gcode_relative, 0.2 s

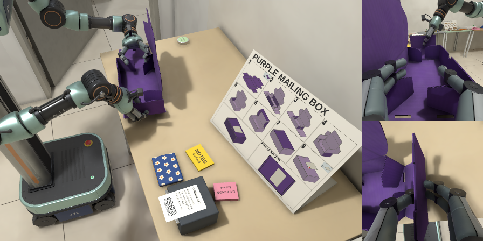R 450 -293 864, 53 19 -83, -9 -96 -28, 0, tips 0 -6 142, 12 9 145, -12 11 145. L 480 -23 882, -7 -99 -11, -99 8 -10, 60, tips 0 38 145, 12 -39 146, -12 -40 146. Base. Camera 384 -1003 1623, 18 62 -76, 96 -29 -1

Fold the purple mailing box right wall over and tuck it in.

T1 G91 G1 X0.6 Y8.6 Z10.1 A-4.4 B0.4 C0.3 S0.0
T2 G91 G1 X0.0 Y0.0 Z0.0 A0.0 B0.0 C0.0 S61.4
